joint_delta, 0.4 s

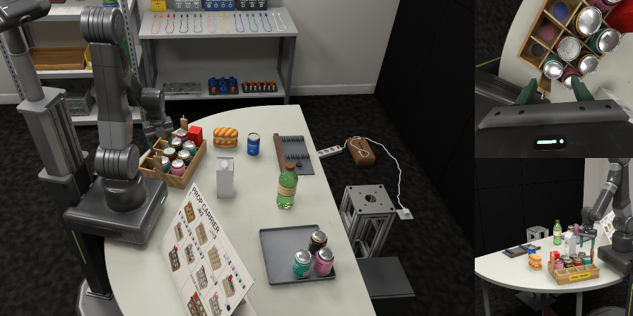R joints -96 21 127 0 32 -29, 97 261 183, 0 1 -100, 82 58 1, 65. Torso joints 478. Base. Camera 649 -879 1184, -15 74 -65, 98 22 2

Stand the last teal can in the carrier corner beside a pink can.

R639383480503641343500 B500500500
